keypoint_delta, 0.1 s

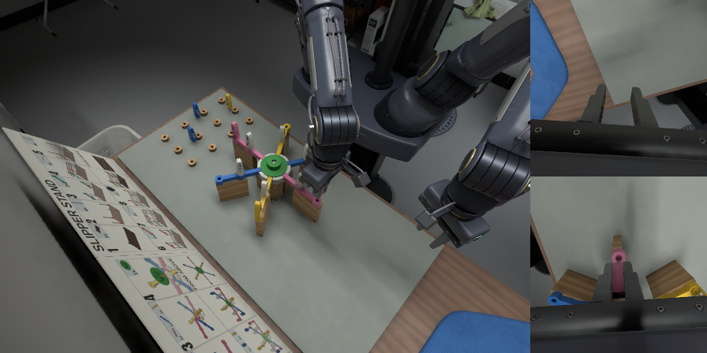R 120 650 400, 0 100 0, -71 0 -70, 12. L 327 608 265, 0 100 0, -37 0 93, 32. Base. Camera 817, -2 83 56, 100 2 0

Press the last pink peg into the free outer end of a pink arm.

R499503500492499491509499508 L500500500 B500500500
